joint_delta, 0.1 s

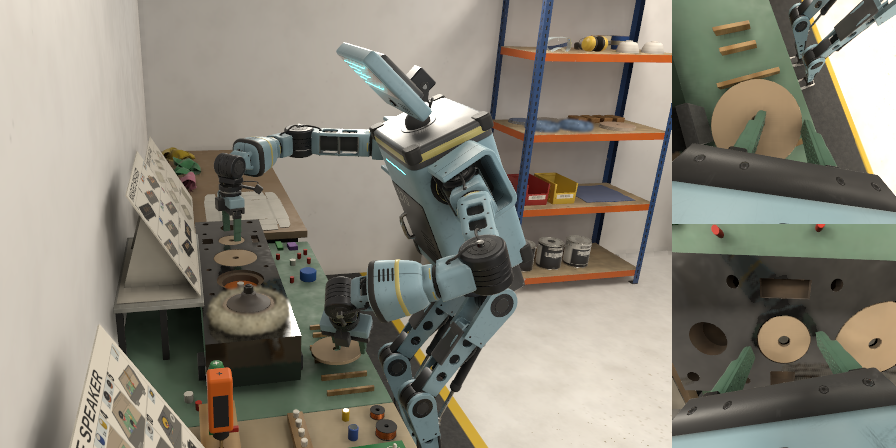R joints 114 27 -95 71 91 -85 29, 609 -182 156, 0 0 -100, -26 97 0, 87. L joints 81 75 -77 101 110 -76 77, 374 371 61, -26 -45 -85, -87 50 0, 50. Torso joints 425. Base. Camera 731 1609 835, -23 -91 -34, -97 23 3

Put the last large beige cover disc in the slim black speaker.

R506533505585496494552500 L523514521531511469532492 B500500500
